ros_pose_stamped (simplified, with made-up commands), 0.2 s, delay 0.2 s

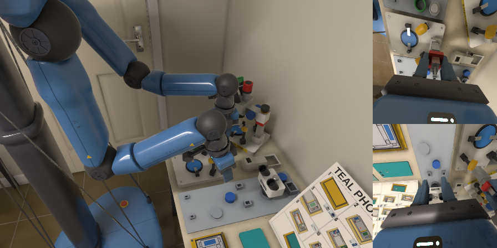R 435 -310 182, 26 0 -97, 0 100 0, 31. L 509 -139 160, 0 0 -100, 99 -12 0, 31. Base. Camera 160 -731 801, 26 72 -65, 94 -35 -1
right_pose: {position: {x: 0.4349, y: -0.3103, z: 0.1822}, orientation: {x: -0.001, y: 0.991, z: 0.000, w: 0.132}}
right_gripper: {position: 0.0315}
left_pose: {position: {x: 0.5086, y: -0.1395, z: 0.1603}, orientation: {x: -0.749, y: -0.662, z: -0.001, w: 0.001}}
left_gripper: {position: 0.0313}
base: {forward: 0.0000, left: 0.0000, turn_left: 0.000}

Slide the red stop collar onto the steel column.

left_pose: {position: {x: 0.5087, y: -0.1391, z: 0.1366}, orientation: {x: -0.749, y: -0.662, z: -0.001, w: 0.000}}
left_gripper: {position: 0.0000}
base: {forward: 0.0000, left: 0.0001, turn_left: 0.000}
